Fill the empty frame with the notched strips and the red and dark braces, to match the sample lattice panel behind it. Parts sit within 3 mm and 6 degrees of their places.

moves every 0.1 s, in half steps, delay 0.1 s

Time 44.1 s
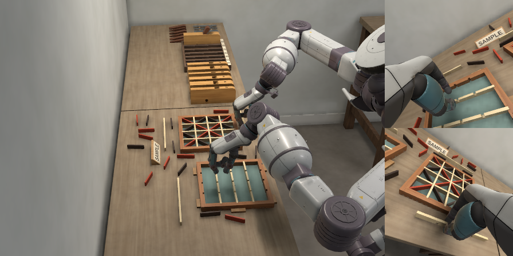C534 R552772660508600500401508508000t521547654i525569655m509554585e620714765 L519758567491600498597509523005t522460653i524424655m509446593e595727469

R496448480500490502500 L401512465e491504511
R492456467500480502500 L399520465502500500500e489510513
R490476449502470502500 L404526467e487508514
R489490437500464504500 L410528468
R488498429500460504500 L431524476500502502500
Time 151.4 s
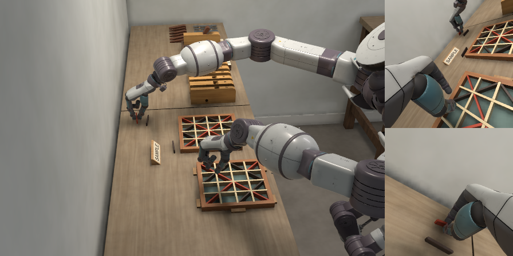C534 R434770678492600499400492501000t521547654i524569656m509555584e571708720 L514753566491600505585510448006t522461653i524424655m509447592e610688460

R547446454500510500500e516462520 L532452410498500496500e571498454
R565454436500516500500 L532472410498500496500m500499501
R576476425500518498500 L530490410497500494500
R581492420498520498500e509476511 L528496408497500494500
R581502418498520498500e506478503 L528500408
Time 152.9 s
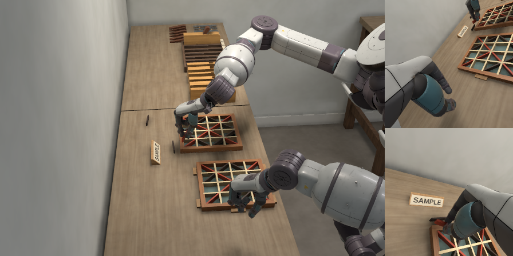C534 R490759623491600500412492546000t521547654i524569656m509555583e571691714 L537744501499600501585501447005t522460653i524424655m509445593e659703435

R581504418500520496500e470488431 L501502494
R581502418500520498500
R583502416500520498500
R583502416500520498500e470494411
R583506414500520496500e478458400
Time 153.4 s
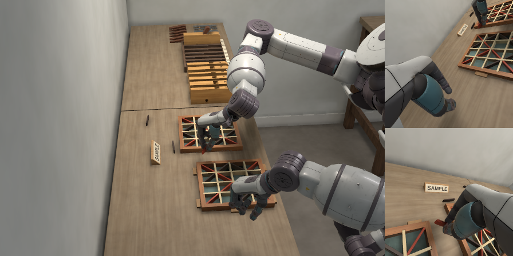C534 R511759602491600500421493561000t521547654i524569656m509555583e564689698 L538744500500600500585500447005t522460653i524424655m509445593e660704434

R583512416500520498500e489428389
R583518416500520498500e496424378
R581524420500520498500e496450382
R574524425500520498500t502507498e492484396
R556522443500514498500e491506423 L500500500
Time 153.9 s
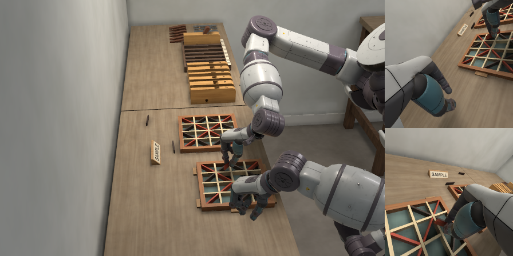C534 R531763582491600501433493574000t521547654i524569656m509555583e561676672 L538744499500600500585500447005t522460653i524424655m509445593e660703434

R536514464500510498500e494508450
R516506484
hold
hold
hold
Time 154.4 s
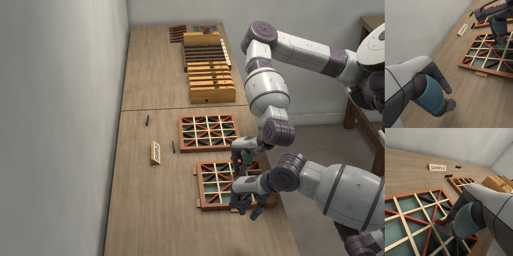C534 R538766576491600502438493578000t521547654i524569656m509555583e560677660 L538744499500600500585500447005t522460653i524424655m509445593e660703434

hold
R502506500496498502500
R504512502495498507500
R504516504493502509500
R503514506495504507500
R502510504502506498500
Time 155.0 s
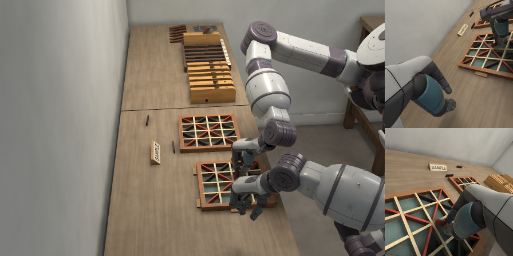C534 R539768576488599498438494578000t521547654i524569656m509555583e560678661 L538744499500600500585500447005t522460653i524424655m509445593e660703434

R502506504507504493500
R502504500509498491500
R502504498509492493500
R502504496507488493500
R502504496506488495500
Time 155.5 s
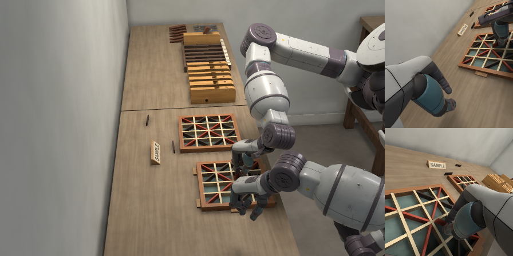C534 R539769576492600503437493578000t522547654i524569656m509555583e559679660 L538744499500600500585500447005t522460653i524424655m509445593e660703434

R498508496504496498500
R496510498502506498500
R496508498
hold
R500500500
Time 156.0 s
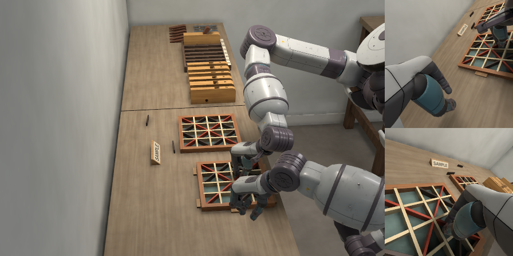C534 R539771576495600506436492576000t522547654i524569656m509555583e559680658 L538744499500600500585500447005t522460653i524424655m509445593e660703434

hold
hold
R500504500
R500508500t502505499i501495499
R500510500t500502500i500498500
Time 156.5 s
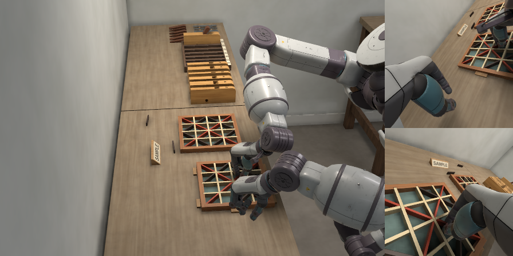C534 R539772576495600506436492576000t522547654i524569656m509555583e559681658 L538744499500600500585500447005t522460653i524424655m509445593e660703434

R500508500t500499500i500500499
Ri500500499
Rt500499500i500501500
Rt500498500i500501500
Rt500496500i500503500
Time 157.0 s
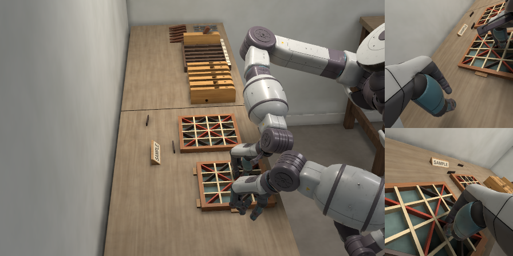C534 R539773576495600506436492576000t521546654i524571656m509555583e558681658 L538744499500600500585500447005t522460653i524424655m509445593e660703434

Rt500492500i499507499m500500503
R500500500t500491499m500499506
R500488500t500491499i500503499m500500503e504488498
R500470500t500492500m500500503e508476499
R496454502t500493501m500500503
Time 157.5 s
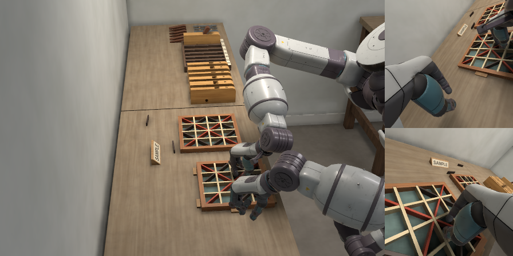C534 R539771576495600506436492576006t521539652i524576655m509555587e559681658 L538744500500600500585500447005t522460653i524424655m509445593e660703434

R489448511500498500500
R470450534500494500500t500503501m500500503
R452460558500490500500t500505500m500500503
R436476578500486500500e516480587
R429492585500484500500e516490591
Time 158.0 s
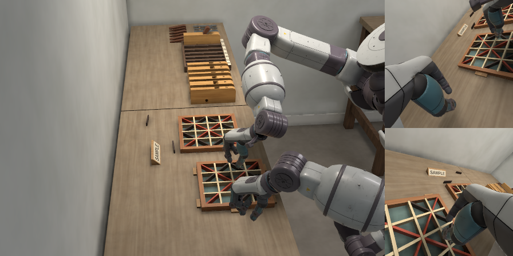C534 R532760584495600505432492573007t521538653i524576654m509554592e561674667 L538744499500600500585500447005t522460653i524424655m509445593e660704434

R425498585500484502500e519494592
R425500585500484502500
R425498585500484502500
R425500587500484500500e524510588
R428500589500484500500e528506583
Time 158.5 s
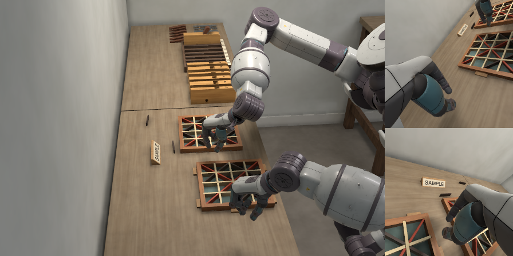C534 R513760605494600505422492563006t521540653i524576654m509554593e566674689 L538744499500600500585500447005t522460653i524424655m509445593e660703434

R427500587498484502500e529508581
R427498585498484502500e529512575
R425500585498484502500e528516569
R425500587500484502500e528518565
R425500587500484502500e527522563
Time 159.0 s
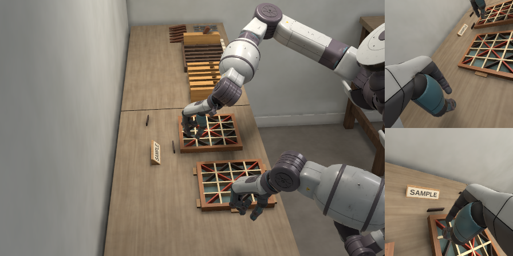C534 R494760627494600504414493551006t521540653i524576654m509554593e572676709 L538744499500600500585500447005t522460653i524424655m509445593e660704434

R425498587498484502500e527520557
R425500587498484502500e524520550
R425500585498484502500e521522544
R425500585500484502500e518520536
R425502585500484502500e516522532
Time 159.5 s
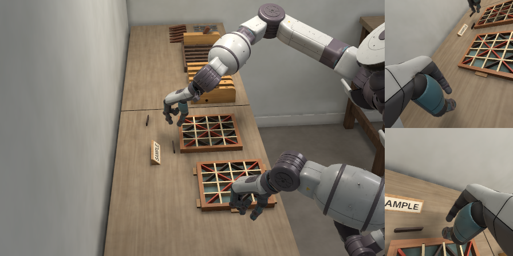C534 R475760649493600502408493538006t521540653i524576654m509554593e578681722 L538744499500600500585500447005t522460653i524424655m509445593e660703434

R425502585498486502500e513520527
R425508585498486502500
R425516587498484502500
R427524583500484500500
R433526578500486502500e494528503
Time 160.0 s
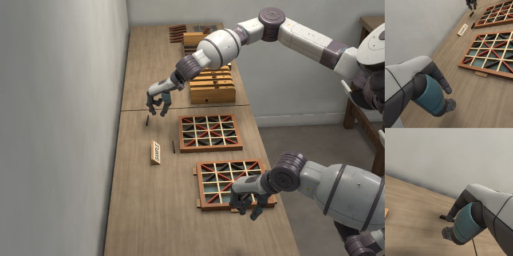C534 R457762671493600501404493525006t521540653i524576654m509554593e581688728 L538744499500600500585500447005t522460653i524424655m509445593e660703434

R448522556498490502500
R466512536498492502500
R484506516
hold
hold
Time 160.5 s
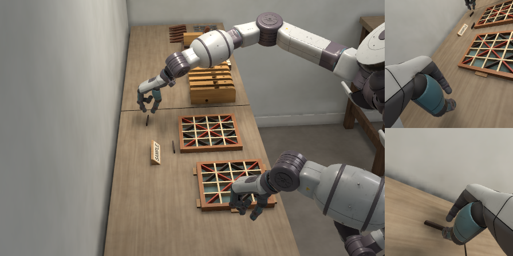C534 R447766682493600500402493518006t521540653i524576654m509554593e579693728 L538744499500600500585500447005t522460653i524424655m509445593e660703434

hold
R500500500
R497508494
R494518483
R493530475t501502500i500498500
R493536475t500504500i500497500
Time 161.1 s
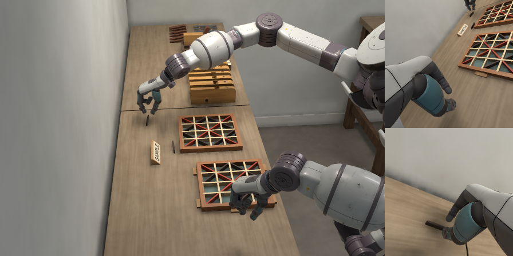C534 R447767681492600500402492518006t521540653i524576654m509554593e578694727 L538744500500600500585500447005t522460653i524424655m509445593e660703434

R494532485
R497524492t500504500i500497500
R500514500t500504500i500497500
Rt500504500i500497500e500496498
Rt500504500i500496500
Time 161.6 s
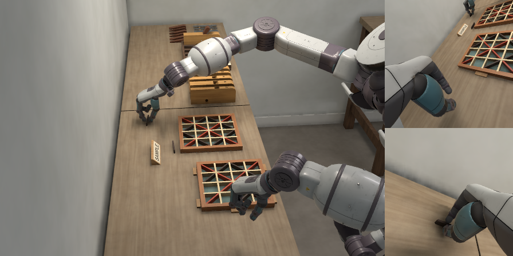C534 R446774677492600500402492518000t521545653i524572655m509554593e576697725 L538744499500600500585500447005t522460653i524424655m509445593e660703434

Rt500504500
Rt500501499i500499499
Rt500504498i500497498m500500497
Rm500499496
Ri500496499
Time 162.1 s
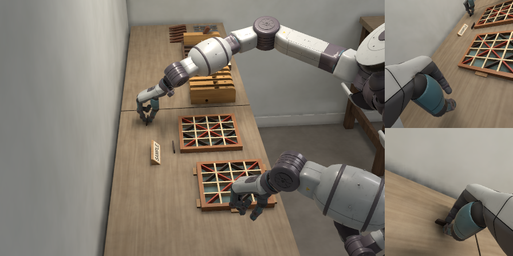C534 R446774677492600500402492518000t521547653i524571654m509554592e576696725 L538744499500600500585500447005t522460653i524424655m509445593e660704434

R500492500m500500496
R500476500i501496499m500500496
R503458494500498500500m500500496
R512446481500496500500
R523444457500490500500m500501498e508470503
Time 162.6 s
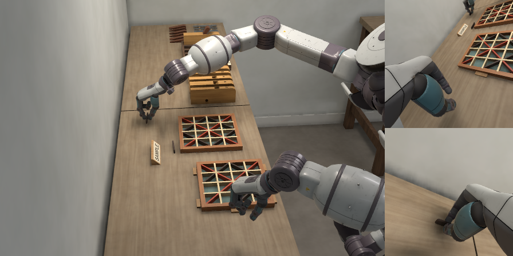C534 R446770677492600500402492518000t521547653i525570654m509554586e577695725 L538744499500600500585500447005t522460653i524424655m509445593e660704434

R538448431500484500500e510464503
R550464412498480500500e508472503
R555484403498480498500e504484500
R555498401498480498500e500492496
R555500399498478500500e497494494
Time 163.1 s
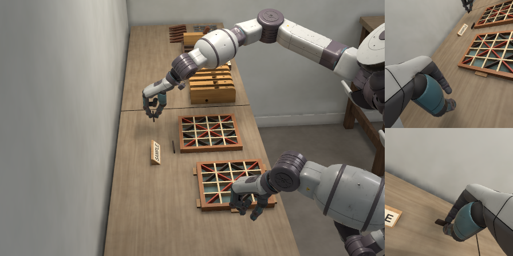C534 R456760660492600499400492505000t521547653i525570654m509555584e579688726 L538744499500600500585500447005t522460653i524424655m509445593e660703434

R557500401498478500500e497490492
R557500401498478498500
R557500401500478498500
R555502399500478498500e488494479
R555502399498478498500e487488475
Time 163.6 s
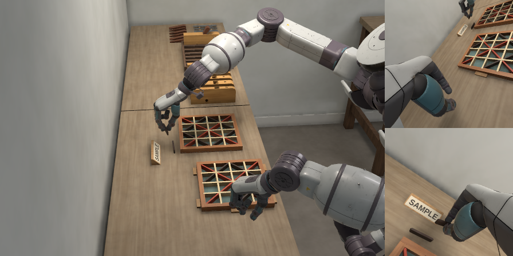C534 R470759634492600497401492486000t521547653i525570654m509555584e578686723 L538744499500600500585500447005t522460653i524424655m509445593e660703434

R557502399498478498500e485492474
R557500401498478498500e483498472
R555498401498478500500e482494468
R555502403498478498500t501504499m500500499e480494462
R555500399498478498500e479494460
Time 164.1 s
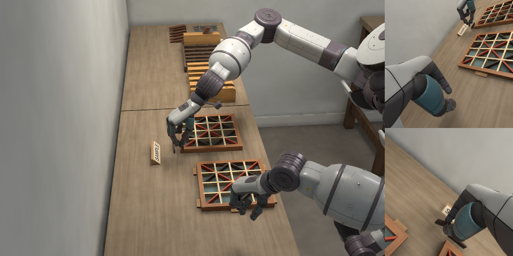C534 R484760609494600495406492468000t521547653i525570654m509555584e574684716 L538744499500600500585500447005t522460653i524424655m509445593e660703434

R555500399498480498500e477496454
R557504401498480500500e476498452
R557506401498478500500e476500450
R555512401498478498500e476502448
R555520403498478498500e476506446
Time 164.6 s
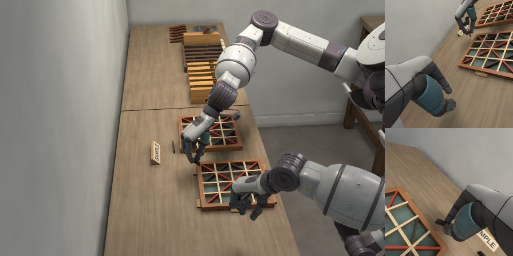C534 R498760583495600493413492451000t522547653i525570654m509555583e568683705 L538744499500600500585500447005t522460653i524424655m509445593e660703434

R553524405500480498500e475510444
R545524420500482500500e478514450
R532516442498488500500e486508465
R516510468498492500500
hold
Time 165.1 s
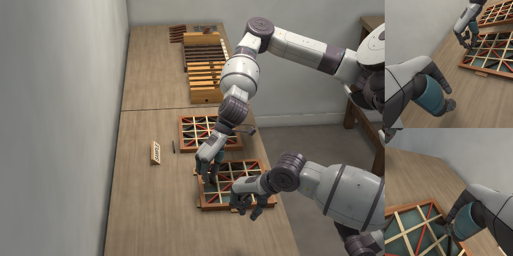C534 R510765562497600492422492438000t522547653i525570654m509555583e563685692 L538744499500600500585500447005t522460653i524424655m509445593e660703434

hold
R500498502
hold
R500500500
hold
R500506500498502498500
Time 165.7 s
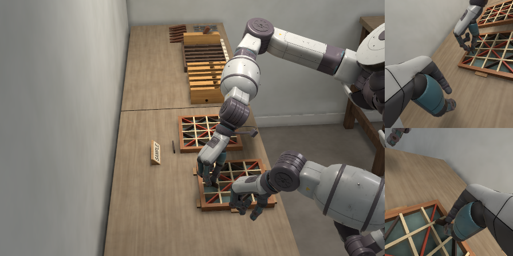C534 R511765560497600491423492437000t522547653i525570654m509555583e562685691 L538744499500600500585500447005t522460653i524424655m509445593e660703434

R502514500493504495500
R500520500493504493500
R498518500493506493500
R496512500498506496500
R496508500504504504500
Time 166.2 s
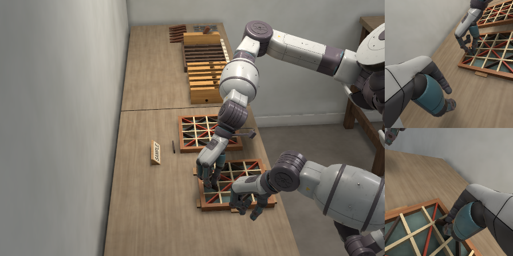C534 R512769560501599487421493439000t522547653i525570654m509555583e562689692 L538744499500600500585500447005t522460653i524424655m509445593e660703434

R498504500507500509500
R500504502507494511500
R502504504507490507500
R502504504507488505500
R502506500505492506500e502490496
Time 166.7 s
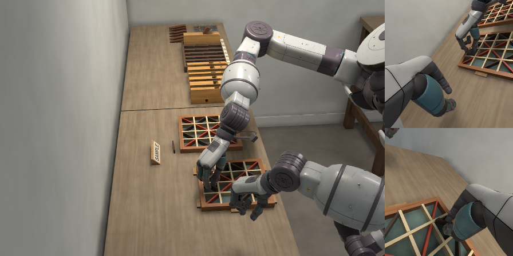C534 R511770561496600491422491438000t522548653i525570654m509555583e561688690 L538744499500600500585500447005t522460653i524424655m509445593e660703434

R502512498502502504500
R502512496502508502500
R502504496
hold
hold
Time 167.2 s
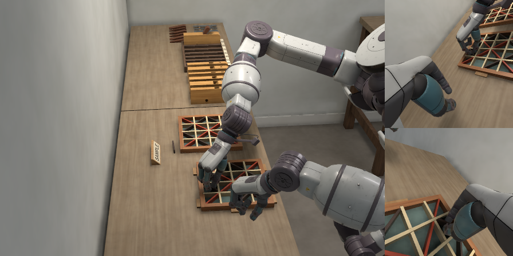C534 R511772561493600494423491437000t522547653i525570654m509555583e561688689 L538744499500600500585500447005t522460653i524424655m509445593e660704434

hold
R500506500
R500510500t501503500i500498500
R500510500t501501500i500499500
R500506498t500499500i500500499
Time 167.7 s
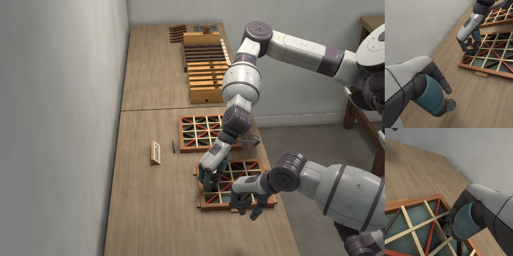C534 R512773561493600494423491437000t522547653i525570655m509555583e561688689 L538744499500600500585500447005t522460653i524424655m509445593e660704434

Ri500500499
R500504500t500498500i500501500
Ri500501500
Rt501496500i500503500
Rt501495500
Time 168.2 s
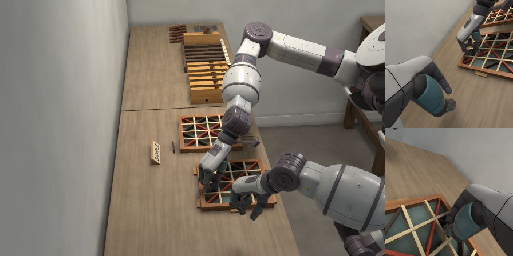C534 R512773560493600494423491437000t521547652i525572654m509555583e561689688 L538744499500600500585500447005t522460653i524424655m509445593e660704434

R500502500
R500488500t500494501i500499500
R500470502i500499500
R497452506500502500500t500495501e509470505
R492446515502504500500t500499500i500501500m500500503e514460513
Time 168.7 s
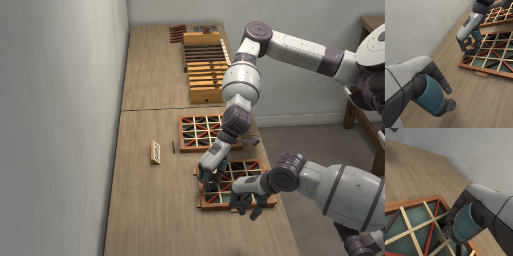C534 R511771560493600494423491437002t522542653i525573654m509555583e561688689 L538744499500600500585500447005t522460653i524424655m509445593e660704434

R478448539504510498500i499502500e516462520
R467462562503518494500e518476532
R453476582505524491500i499501501m500500503e518482538
R448490593507526491500t500500501e518486538
R447498597507528491500m500500503e517494538
